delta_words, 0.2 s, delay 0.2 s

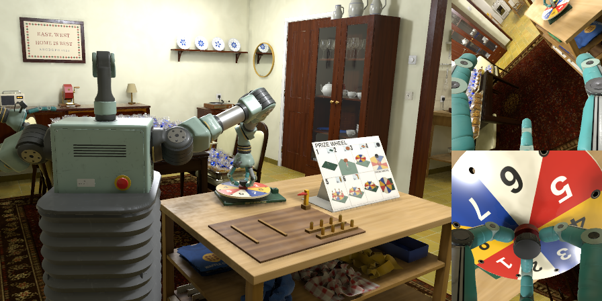R 87 510 1695, 0 100 1, -63 0 78, 38, tips 0 -27 132, 24 13 132, -23 14 132. L -718 255 1607, 82 35 46, 41 21 -89, 142, tips 0 82 147, 71 -41 147, -71 -41 147. Base. Camera 572, 0 20 98, 100 -2 0

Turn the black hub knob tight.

R right 0 ccw 56 open 1t500500500i501500500m500500500 L right 0 B500500500
